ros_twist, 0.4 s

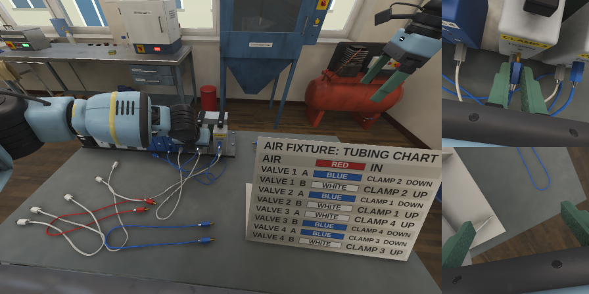R 621 -363 1190, 6 17 -98, 95 -31 0, 110. L 594 131 957, 51 -1 -86, -1 -100 1, 15. Base. Head 5 44. Camera 169 7 1370, 72 6 -69, 9 -100 0

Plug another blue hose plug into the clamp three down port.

right_twist: {linear: {x: 0.000, y: 0.000, z: 0.000}, angular: {x: 0.00, y: 0.00, z: 0.00}}
right_gripper: {position: 0.110}
left_twist: {linear: {x: 0.025, y: 0.001, z: 0.001}, angular: {x: 0.00, y: 0.00, z: 0.00}}
left_gripper: {position: 0.000}
cmd_vel: {linear: {x: 0.000, y: 0.000}, angular: {z: 0.000}}
head: {pan: 0.00, tilt: 0.00}
